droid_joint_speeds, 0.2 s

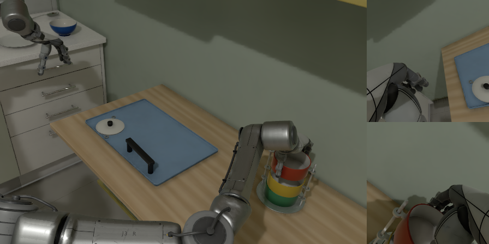R joints 48 75 -32 74 59 -57 29, 745 -667 151, 20 -7 -98, 93 -31 22, 104, tips 8 -17 131, 26 112 134, 6 112 135, -12 109 131. L joints 96 66 -66 91 -100 81 -133, 666 195 271, 0 0 -100, -100 0 0, 104, tips 9 10 133, 25 -112 135, 6 -113 135, -11 -113 131. Torso joints 592. Base. Camera -154 -698 830, 75 34 -56, 45 -89 7

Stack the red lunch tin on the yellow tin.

[-0.15, -0.05, 0.00, 0.03, -0.09, 0.13, 0.07, 0.06, 0.000, 0.000, 0.000, 0.000, 0.000, 0.000, 0.000, 0.000, 0.000, 0.000, 0.000, 0.000, 0.00, 0.01, 0.00, 0.00, 0.00, 0.00, 0.00, 0.00, 0.000, 0.000, 0.000, 0.000, 0.000, 0.000, 0.000, 0.000, 0.000, 0.000, 0.000, 0.000, 0.001, 0.000, 0.000, 0.00]
